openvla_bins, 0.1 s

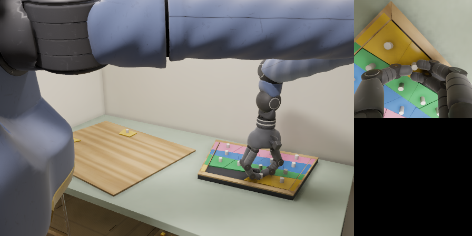R 280 197 1176, -2 95 31, -97 5 -24, 1, tips 0 -13 158, 15 16 160, -15 5 157. Base. Camera 600, 0 -94 -33

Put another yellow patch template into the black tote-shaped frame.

128 128 128 128 128 128 2 128 124 130 128 133 130 128 128 128 128 128 128
